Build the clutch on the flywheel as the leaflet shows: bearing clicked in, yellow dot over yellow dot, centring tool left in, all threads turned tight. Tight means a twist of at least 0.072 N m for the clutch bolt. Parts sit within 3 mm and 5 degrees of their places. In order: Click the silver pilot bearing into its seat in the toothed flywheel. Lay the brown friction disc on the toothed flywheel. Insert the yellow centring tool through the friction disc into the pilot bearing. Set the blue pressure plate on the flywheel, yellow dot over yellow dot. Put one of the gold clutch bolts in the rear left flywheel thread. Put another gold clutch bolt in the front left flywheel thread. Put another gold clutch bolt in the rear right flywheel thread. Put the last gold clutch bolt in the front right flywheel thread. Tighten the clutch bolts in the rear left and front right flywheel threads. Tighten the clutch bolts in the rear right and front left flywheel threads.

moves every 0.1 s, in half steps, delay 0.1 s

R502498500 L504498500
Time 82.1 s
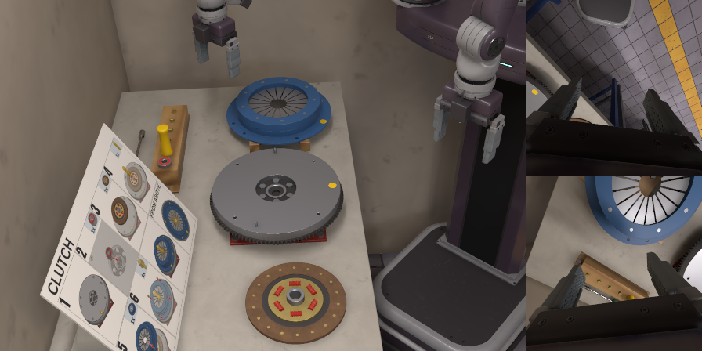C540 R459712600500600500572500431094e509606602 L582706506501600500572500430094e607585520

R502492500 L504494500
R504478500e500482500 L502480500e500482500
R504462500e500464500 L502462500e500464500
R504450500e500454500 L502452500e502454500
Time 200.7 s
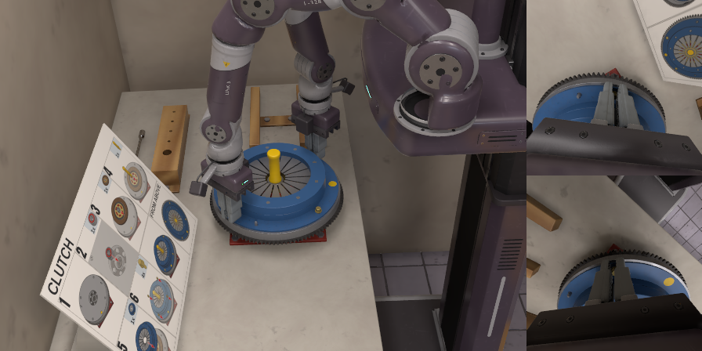C540 R513737543500600500574500432009e507611539 L470737498500600500427500568009e492614493

L502498502500528500500
L500498504500556500500
L500498504500562500500
L502498504500558500500
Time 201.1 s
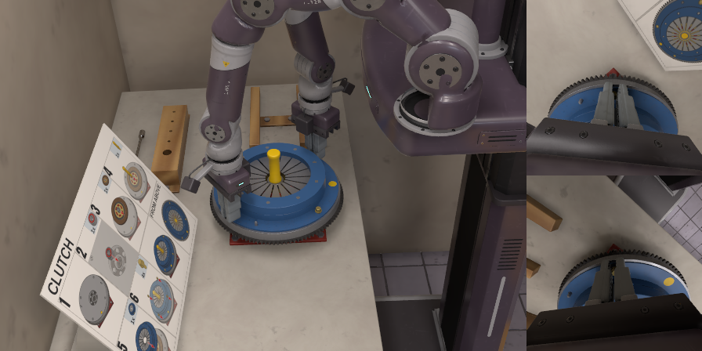C540 R513737543500600500574500432009e507610539 L469737499500600500447500585009e492614493

L502498504500544500500
L502498502500520500510
L504498498500466500507
L506498497500412500500
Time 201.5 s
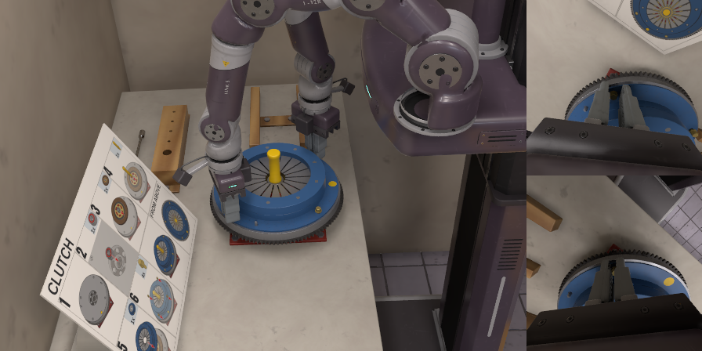C540 R513737543500600500574500432009e507610539 L469737499500600500467500594019e492614493

L507498495500388500500
L507498495500388500500
L506498497500414500500
L506498499500444500500
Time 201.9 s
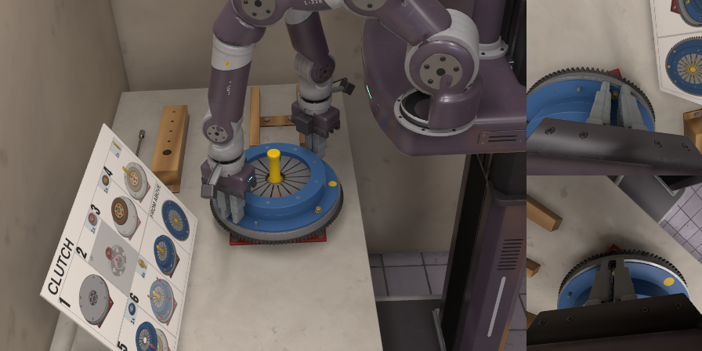C540 R513737543500600500574500432009e507611539 L470737498500600500410500543016e493614493

L504498500500472500500
L502498500500492500484
hold
L500498502500506500500
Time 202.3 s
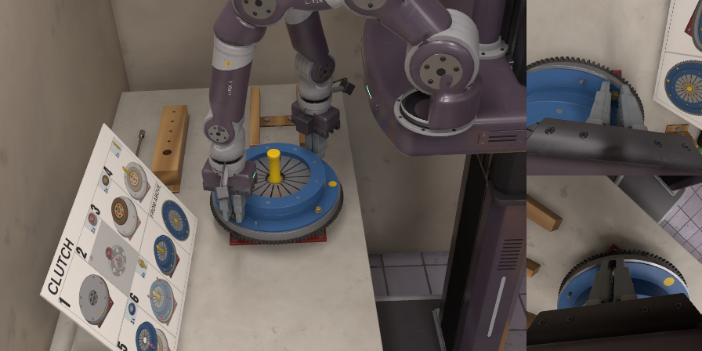C540 R513737543500600500574500432009e507610539 L471737498500600500403500526009e493614493

L502500500500524500500
L500500502500540500500
L500500502500548500500
L500500502500550500500
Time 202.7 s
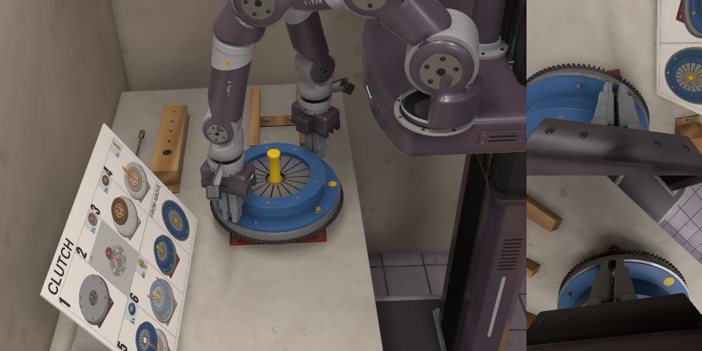C540 R513737543500600500574500432009e507611539 L470737498500600500411500545009e493614492

L500500502500544500500
L502500502498532500500
L502500502498518500500
hold
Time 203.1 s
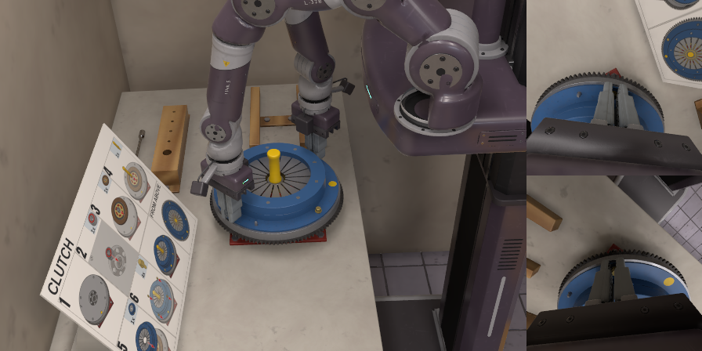C540 R513737543500600500574500432009e507610539 L470737498500600499426500567009e492614493

hold
hold
R500498500500500500510 L504500500502500500510
R500496500500500500508 L504498500502500500508
R504494502 L500494500
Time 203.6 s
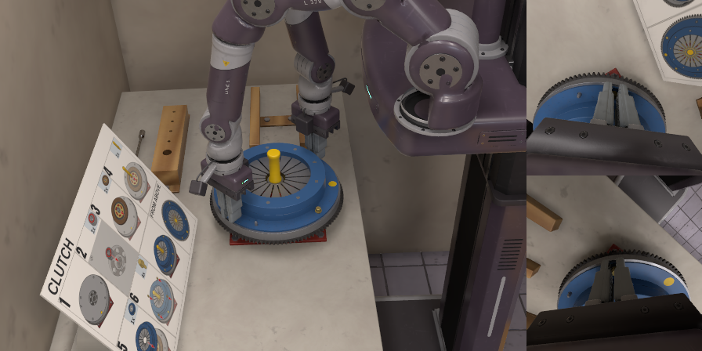C540 R513737543500600500574500432019e507610539 L470737498500600500427500568019e492614493

R507486507 L498486496
R507478511500496500500 L499478490500496500500
R496474518500484500500 L506474482500482500500
R484476525500468500500 L518474476500466500500
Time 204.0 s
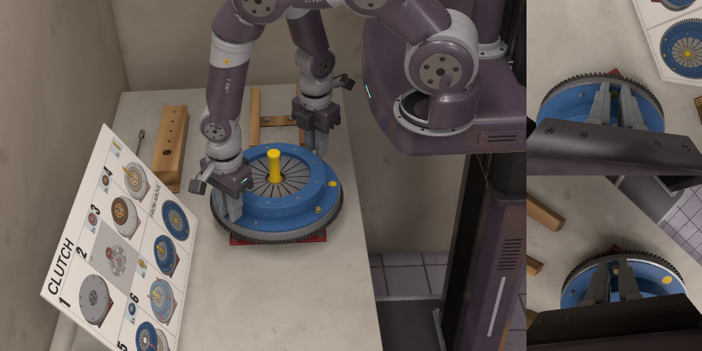C540 R513734544500600500574500433017e507608540 L470735497500600500426500568017e493612492

R463480531500444500500 L539480469500444500500
R443486533500426500500 L559488465500426500500
R431492534500416500500 L572492464500416500500
R425494531500410500500 L577494467500412498500
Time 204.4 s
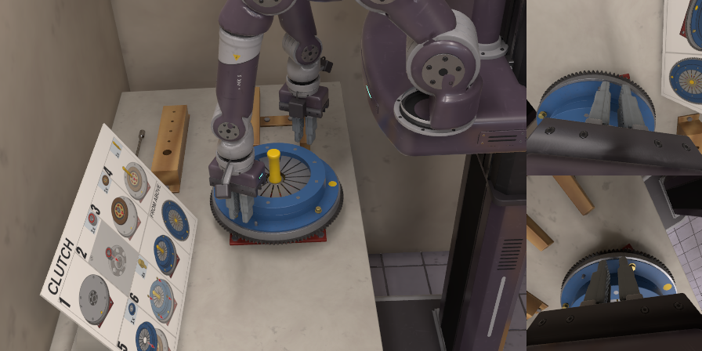C540 R505730551500600500594500466017e503603550 L477731491500600501406499534017e496606487

R424494519500410502500e471498531 L576496479500412498500
R427496505500414502500e474502516 L577498493500414500500e518496498
R427500487500412500500 L579500511502414500500
R422502473500410500500 L582504530504412498500
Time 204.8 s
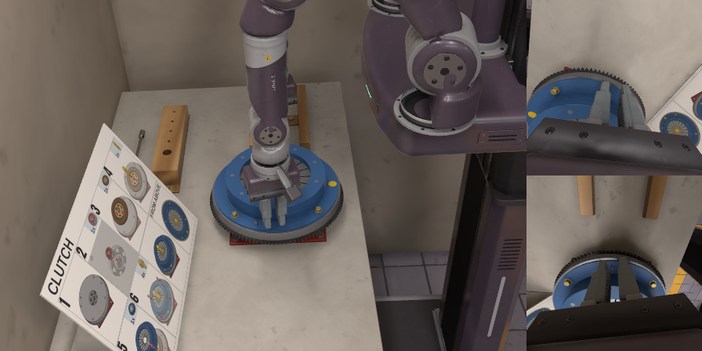C540 R489729556500600500595500531017e497603557 L493730486500600500405499468017e501603485

R423504461498408502500 L583506540504410498500
R428506457498412502500 L578506545502412498500
R447506467498434502500 L557506537502434498500
R470504479500460502500 L532504525502462498500
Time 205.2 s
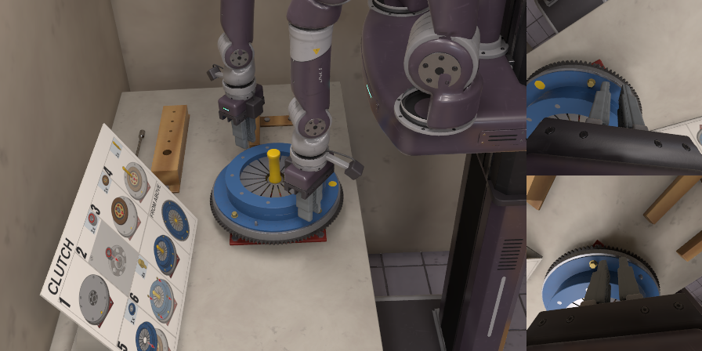C540 R473731549501600500555500583017e491606553 L510731493499600500445500416017e520605489

R483504486500474502500 L518504520502476498500
R487506487500478500500 L514504517502480498500
R489504487500482500500 L512502517502480498500
R495504489500486502500 L507504515502486500500
